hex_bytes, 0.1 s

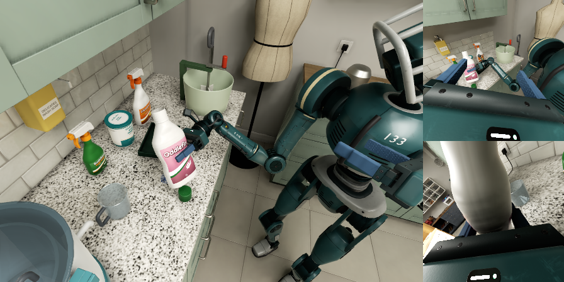R -83 572 510, -63 16 -76, -65 43 63, 61. L 301 287 301, -49 16 86, 85 30 43, 110. Camera 744, 5 69 72, 100 -8 0

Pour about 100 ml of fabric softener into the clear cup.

7C47B991985C7CC871886800800800800800800000
